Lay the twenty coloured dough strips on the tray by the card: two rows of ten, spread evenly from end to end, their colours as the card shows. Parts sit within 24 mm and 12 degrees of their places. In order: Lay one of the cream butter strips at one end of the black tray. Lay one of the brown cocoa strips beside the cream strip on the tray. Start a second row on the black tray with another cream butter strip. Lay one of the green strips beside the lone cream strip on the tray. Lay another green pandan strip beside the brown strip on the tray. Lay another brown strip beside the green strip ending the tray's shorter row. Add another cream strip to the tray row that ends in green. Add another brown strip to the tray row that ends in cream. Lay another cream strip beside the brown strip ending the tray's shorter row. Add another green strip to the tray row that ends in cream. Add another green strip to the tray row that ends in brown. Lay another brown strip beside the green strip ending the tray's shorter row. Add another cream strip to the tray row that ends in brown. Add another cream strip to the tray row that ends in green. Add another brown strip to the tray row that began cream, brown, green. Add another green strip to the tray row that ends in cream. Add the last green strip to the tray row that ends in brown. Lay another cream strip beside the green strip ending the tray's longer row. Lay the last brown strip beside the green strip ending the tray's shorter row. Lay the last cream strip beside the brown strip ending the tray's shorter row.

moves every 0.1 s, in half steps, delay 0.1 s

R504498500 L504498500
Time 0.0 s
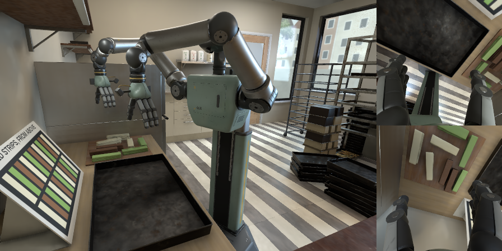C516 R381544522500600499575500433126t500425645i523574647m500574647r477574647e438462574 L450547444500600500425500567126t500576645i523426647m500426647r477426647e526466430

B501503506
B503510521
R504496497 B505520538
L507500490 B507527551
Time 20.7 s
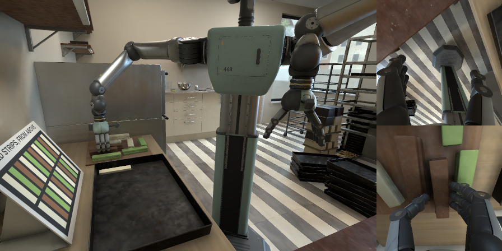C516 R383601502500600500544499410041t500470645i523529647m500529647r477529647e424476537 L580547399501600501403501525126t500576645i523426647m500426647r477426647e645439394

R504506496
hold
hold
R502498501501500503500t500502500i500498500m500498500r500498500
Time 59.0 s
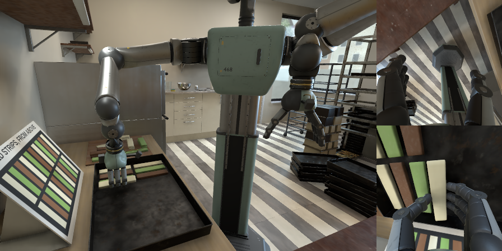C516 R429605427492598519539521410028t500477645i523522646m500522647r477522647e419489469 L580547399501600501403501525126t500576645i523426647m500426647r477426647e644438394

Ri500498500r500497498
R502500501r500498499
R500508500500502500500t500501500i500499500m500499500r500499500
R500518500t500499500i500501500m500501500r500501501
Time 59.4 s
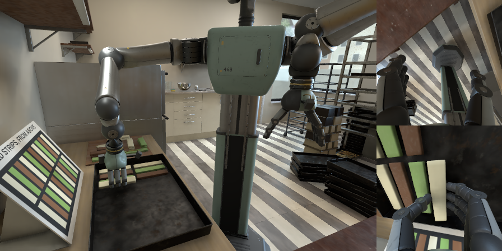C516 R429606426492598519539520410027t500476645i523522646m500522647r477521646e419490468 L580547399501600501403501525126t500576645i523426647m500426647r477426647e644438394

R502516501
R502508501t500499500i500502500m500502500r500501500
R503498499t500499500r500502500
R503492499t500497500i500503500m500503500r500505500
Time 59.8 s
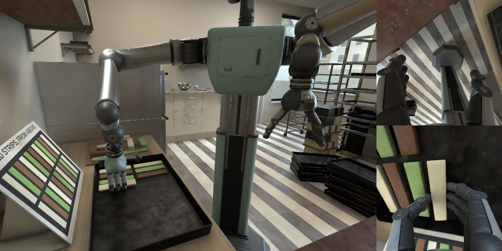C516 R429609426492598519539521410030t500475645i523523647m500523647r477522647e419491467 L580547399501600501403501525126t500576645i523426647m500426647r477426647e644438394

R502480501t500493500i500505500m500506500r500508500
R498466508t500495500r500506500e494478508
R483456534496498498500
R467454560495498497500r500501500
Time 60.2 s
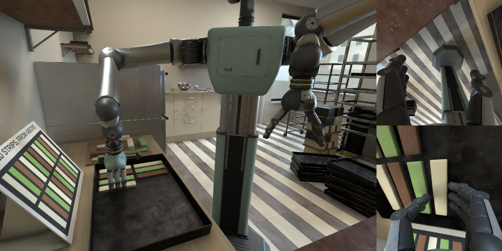C516 R428605426492598519539520410039t500471645i523527647m500527647r477528647e419489469 L580547399501600501403501525126t500576645i523426647m500426647r477426647e644438394

R457466581495500497500i500501500
R450478589495500497500
R447490592495498497500
R448496590493498496500
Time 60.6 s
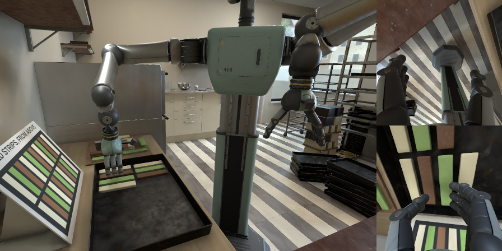C516 R419598442494599515540516410042t500470645i523529647m500529647r477529647e414484491 L580547399501600501403501525126t500576645i523426647m500426647r477426647e645438394

R449498591493498496500
R450496589495498497500
R447496592495498497500
R449498588495500497500
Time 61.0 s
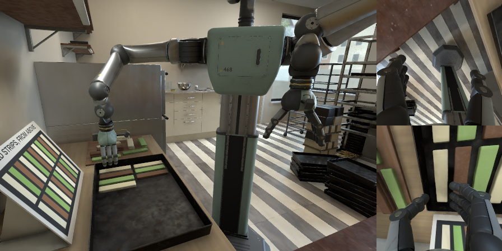C516 R407597462496599510542510410042t500470645i523529647m500529647r477529647e415482515 L580547399501600501403501525126t500576645i523426647m500426647r477426647e645439394

R449498591495500497500
R447498592494498499500e529498571
R448500590492498498500
R450502589493498496500
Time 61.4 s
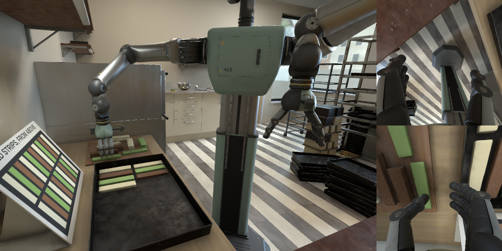C516 R395597482498600505543506410042t500470645i523529647m500529647r477529647e421480532 L580547399501600501403501525126t500576645i523426647m500426647r477426647e645439394

R455504580
R464506562496500500500
R477510540
R490512520
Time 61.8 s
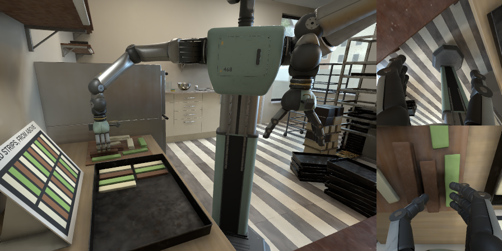C516 R385599498500600501544501410042t500470645i523529647m500529647r477529647e425479540 L580547399501600501403501525126t500576645i523426647m500426647r477426647e645439394

R499508506
hold
R502498501
hold
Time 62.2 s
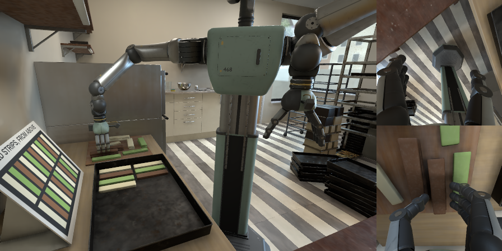C516 R383601501500600501544501410042t500470645i523529647m500529647r477529647e425479539 L580547399501600501403501525126t500576645i523426647m500426647r477426647e645439394

R504498502
R507506499498502499500
R507514499498504499500
R504512500
R502506501
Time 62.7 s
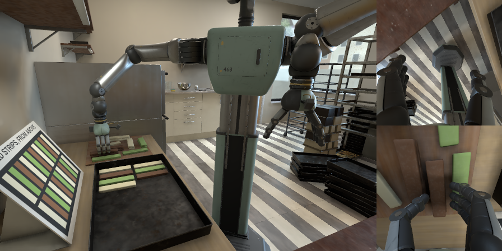C516 R384603501501600500542500409042t500470645i523529647m500529647r477529647e424479539 L580547399501600501403501525126t500576645i523426647m500426647r477426647e645439394

R502502505
R500500509
R499498511
R497498510t500499500
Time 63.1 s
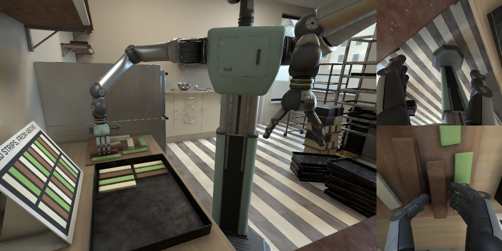C516 R384604502501600500542500409042t500470645i523529647m500529647r477529647e424480538 L580547399501600501403501525126t500576645i523426647m500426647r477426647e645439394

R500502504
R504504500
R504506497
R504506496
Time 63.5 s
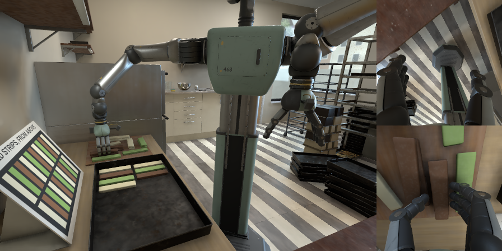C516 R384605502501600500542500409042t500469645i523529647m500529647r477529647e424480538 L580547399501600501403501525126t500576645i523426647m500426647r477426647e645439394

hold
hold
hold
R501498503499502502500t500503500i500496500m500496500r500496500
Rt500505500i500495500m500495500r500494500
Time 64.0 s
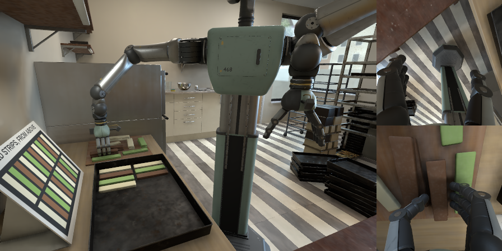C516 R384606502500600500542500409042t500469645i523529647m500529647r477529647e424480537 L580547399501600501403501525126t500576645i523426647m500426647r477426647e645439394

Ri500495500m500495500
Rt500505500i500495500m500495500r500494500
Rt500505500i500495500m500495500r500494500
Rt500505500i500495500m500495500r500494500
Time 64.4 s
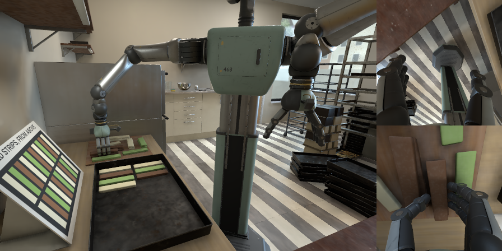C516 R384606502500600500541500409034t500473645i523524647m500524647r477524647e424480538 L580547399501600501403501525126t500576645i523426647m500426647r477426647e645439394

Rt500499500i500499500m500498500r500499499
Rt500503499i500499499m500499499r500498499
Rt500505498i500499499m500499499
Ri500498499m500498499r500497499
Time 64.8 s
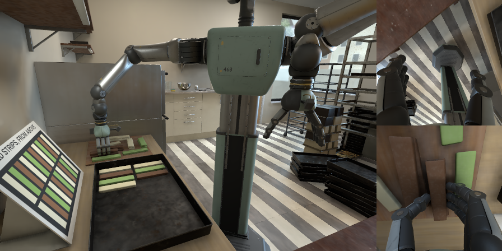C516 R384606502500600500541500409031t500473645i523522647m500522647r477521647e424480538 L580547399501600501403501525126t500576645i523426647m500426647r477426647e645439394

hold
R504496502
R505484498e505506512
R509470491502500501500e508502515
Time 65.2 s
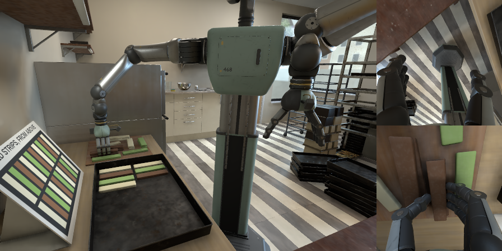C516 R384605502500600500541500409029t500475644i523522646m500522646r477521647e424480538 L580547399501600501403501525126t500576645i523426647m500426647r477426647e645439394

R523462463
R540462435504500502500
R551470418505500503500
R554482411507502504500
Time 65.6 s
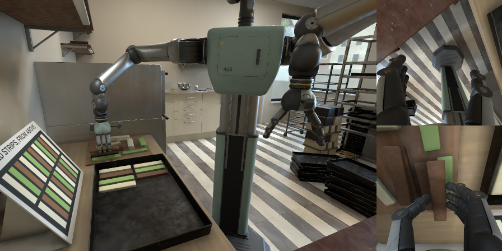C516 R390598492498600502541502409029t500475644i523522646m500521646r477521647e425480539 L580547399501600501403501525126t500576645i523426647m500426647r477426647e645439394

R554492406505502503500
R553496408505500503500
R556498412506500501500
R556498412506500501500
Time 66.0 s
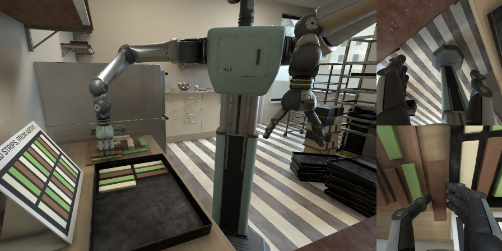C516 R401597471496600506540507409028t500475644i523522646m500521646r477521647e419481527 L580547399501600501403501525126t500576645i523426647m500426647r477426647e644439394

R558498408505500503500
R556498407505500503500
R556498407505500503500
R555498409505500503500e495502385
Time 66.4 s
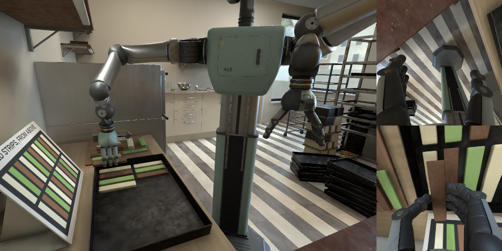C516 R413597451495599511540512409028t500475644i523522646m500521646r477521647e414483507 L580547399501600501403501525126t500576645i523426647m500426647r477426647e644438394

R554498411505500503500
R551498412505502503500
R556504412505502503500
R554510411504500502500
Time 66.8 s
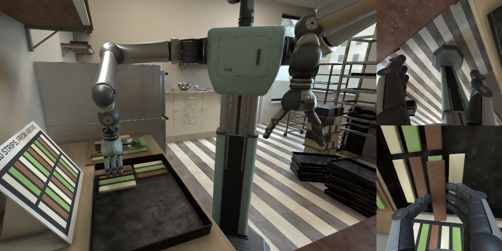C516 R426597429493598516539517409028t500475644i523522646m500521646r477521647e416485476 L580547399501600501403501525126t500576645i523426647m500426647r477426647e645438394

R547520425504500502500
R536530442504500502500
R521530468
R508524488
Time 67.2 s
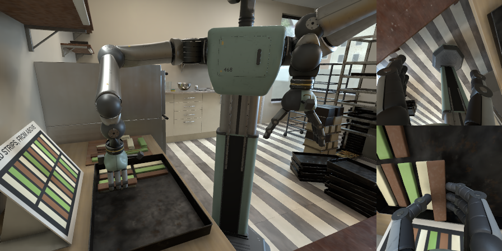C516 R434603416492598519539520410028t500475644i523522646m500521646r477521647e422489459 L580547399501600501403501525126t500576645i523426647m500426647r477426647e644438394

R502512501499500502500
hold
hold
hold
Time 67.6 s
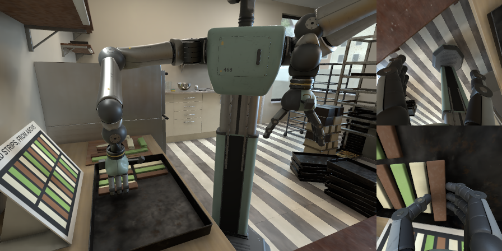C516 R434605415491598518538520410028t500475644i523522646m500521646r477521647e423490458 L580547399501600501403501525126t500576645i523426647m500426647r477426647e645438394

R501510498501498498500t500502500
R501520498503496499500t500501500i500499500m500499500r500499500
R500516500t500499500i500501500m500501500r500501500
R502506501500498500500
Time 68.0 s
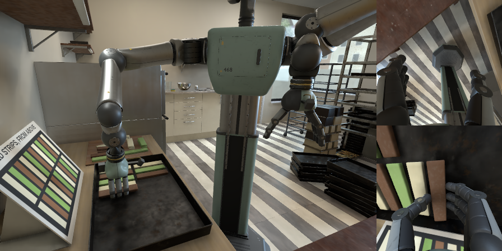C516 R434608415492598520540521411029t500475644i523522646m500521646r477521647e424492457 L580547399501600501403501525126t500576645i523426647m500426647r477426647e645438394

R502498501t500499500i500502500m500502500r500501500
R503490499t500499500r500502500
R502476501t500497500i500503500m500503500r500504500
R498464513t500493500i500507500m500508500r500509500
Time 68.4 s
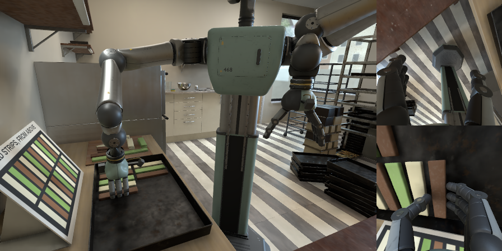C516 R434608415492598519541521411032t500474644i523523646m500523647r477523647e424492457 L580547399501600501403501525126t500576645i523426647m500426647r477426647e645438394

R487456543496502498500i500507500e473472549
R475456575t500496500e462468584
R469466596496500498500e463472600
R466480606496500498500
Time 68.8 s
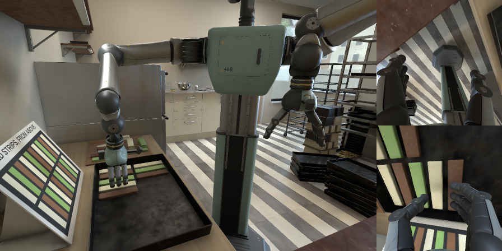C516 R430599426492598517540519410044t500468644i523530647m500530647r477530647e419487468 L580547399501600501403500525126t500576645i523426647m500426647r477426647e644438394

R467492604496502498500
R465496604496502498500
R467498604496500498500
R466498606496500498500
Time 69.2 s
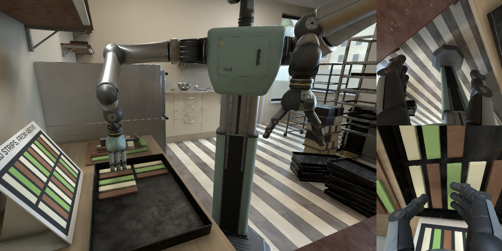C516 R422597449494599514540516410045t500468644i523530647m500531647r477531647e414484494 L580547399501600501403501525126t500576645i523426647m500426647r477426647e645438394

R467498604496500498500
R465498608496502498500
R465498605496502498500
R465496604496500498500e538492602
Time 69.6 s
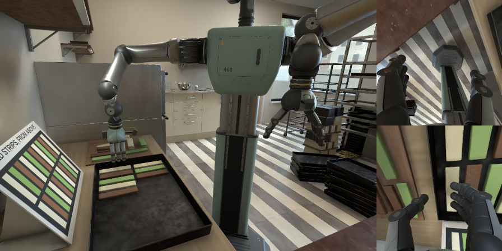C516 R414598472495599512539512409045t500468644i523531647m500531647r477531647e417482520 L580547399501600501403501525126t500576645i523426647m500426647r477426647e645439394

R465498604496500500500
R466498606496502500500
R465498608
R466498602496500498500e543486565
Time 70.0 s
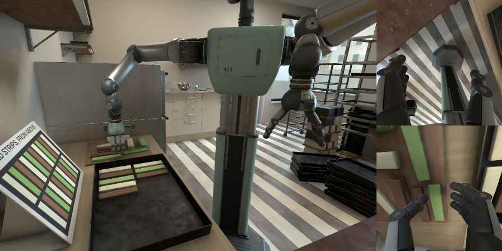C516 R406597495496600509539509408045t500468644i523531647m500531647r477531647e426479542 L580547399501600501403501525126t500576645i523426647m500426647r477426647e645439394

R463498604496500498500e543490557
R465498605496500500500e542490550
R464498607496502500500
R465498608496502498500
